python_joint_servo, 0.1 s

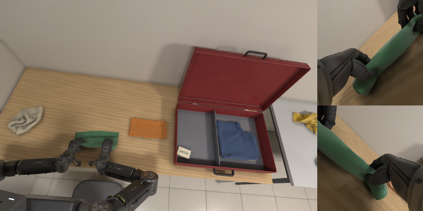R joints 33 40 -90 111 -30 -69 97, 434 -93 806, 41 4 -91, 91 8 41, 6, tips 14 35 102, 18 53 106, 4 53 105, -11 51 103, -23 50 92. L joints 30 37 -86 113 -25 -71 90, 418 68 810, 34 -3 -94, -94 9 -34, 10, tips 17 -30 103, 20 -54 106, 4 -53 106, -10 -50 102, -23 -47 92. Torso joints 783. Base. Camera 180 -328 1965, 45 -7 -89, 7 -99 12
right.servo_j([0.578, 0.701, -1.574, 1.939, -0.528, -1.203, 1.695])
right.gripper.move(0.006)
right.move_thumb(0.014, 0.035, 0.102)
right.move_index(0.018, 0.053, 0.106)
right.move_middle(0.004, 0.053, 0.105)
right.move_ring(-0.011, 0.051, 0.103)
right.move_little(-0.023, 0.050, 0.092)
left.servo_j([0.518, 0.644, -1.493, 1.979, -0.444, -1.247, 1.562])
left.gripper.move(0.010)
left.move_thumb(0.017, -0.030, 0.103)
left.move_index(0.020, -0.054, 0.106)
left.move_middle(0.004, -0.053, 0.106)
left.move_ring(-0.010, -0.050, 0.102)
left.move_little(-0.023, -0.047, 0.092)
torso.move(0.783)
base.move(0.000, 0.000, 0.000)

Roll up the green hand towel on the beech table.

right.servo_j([0.588, 0.713, -1.568, 1.981, -0.450, -1.219, 1.653])
right.gripper.move(0.000)
right.move_thumb(0.016, 0.057, 0.091)
right.move_index(0.017, 0.035, 0.098)
right.move_middle(0.004, 0.043, 0.101)
right.move_ring(-0.010, 0.048, 0.102)
right.move_little(-0.023, 0.049, 0.092)
left.gripper.move(0.000)
left.move_thumb(0.017, -0.058, 0.089)
left.move_index(0.017, -0.034, 0.098)
left.move_middle(0.004, -0.043, 0.101)
left.move_ring(-0.010, -0.047, 0.101)
left.move_little(-0.023, -0.048, 0.092)
